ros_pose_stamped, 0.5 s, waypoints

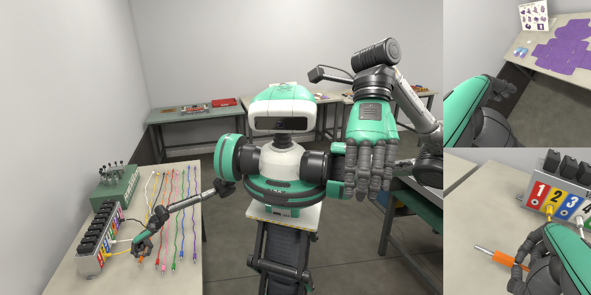R 270 -569 863, 31 15 -94, 43 -90 0, 0, tips 18 37 106, 19 54 108, 7 44 64, -9 41 57, -21 40 51. L 406 223 1500, 0 0 -100, -100 0 0, 96, tips 15 12 123, 21 -106 124, 4 -106 125, -13 -107 122, -28 -104 102. Base. Camera 887 200 1766, -81 -42 -40, -42 90 -9
right_pose: {position: {x: 0.2696, y: -0.5693, z: 0.8626}, orientation: {x: -0.961, y: -0.215, z: -0.171, w: 0.037}}
right_gripper: {position: 0.0000}
right_thumb: {thumb_x: 0.0175, thumb_y: 0.0374, thumb_z: 0.1060}
right_index: {index_x: 0.0187, index_y: 0.0543, index_z: 0.1081}
right_middle: {middle_x: 0.0067, middle_y: 0.0436, middle_z: 0.0636}
right_ring: {ring_x: -0.0094, ring_y: 0.0408, ring_z: 0.0568}
right_little: {little_x: -0.0212, little_y: 0.0401, little_z: 0.0513}
left_pose: {position: {x: 0.4062, y: 0.2229, z: 1.5002}, orientation: {x: 0.707, y: -0.707, z: -0.001, w: 0.001}}
left_gripper: {position: 0.0960}
left_thumb: {thumb_x: 0.0150, thumb_y: 0.0120, thumb_z: 0.1231}
left_index: {index_x: 0.0211, index_y: -0.1057, index_z: 0.1242}
left_middle: {middle_x: 0.0040, middle_y: -0.1062, middle_z: 0.1253}
left_ring: {ring_x: -0.0126, ring_y: -0.1069, ring_z: 0.1215}
left_little: {little_x: -0.0282, little_y: -0.1044, little_z: 0.1022}
base: {forward: 0.0000, left: 0.0000, turn_left: 0.000}

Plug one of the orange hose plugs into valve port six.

right_pose: {position: {x: 0.2717, y: -0.5801, z: 0.8876}, orientation: {x: -0.971, y: -0.157, z: -0.174, w: 0.033}}
right_thumb: {thumb_x: 0.0196, thumb_y: 0.0512, thumb_z: 0.0984}
right_index: {index_x: 0.0218, index_y: 0.0404, index_z: 0.0995}
right_middle: {middle_x: 0.0067, middle_y: 0.0446, middle_z: 0.0623}
right_ring: {ring_x: -0.0100, ring_y: 0.0434, ring_z: 0.0553}
right_little: {little_x: -0.0212, little_y: 0.0410, little_z: 0.0508}
left_pose: {position: {x: 0.4063, y: 0.2229, z: 1.5001}, orientation: {x: 0.707, y: -0.707, z: -0.001, w: 0.001}}
base: {forward: 0.0000, left: -0.0001, turn_left: 0.000}
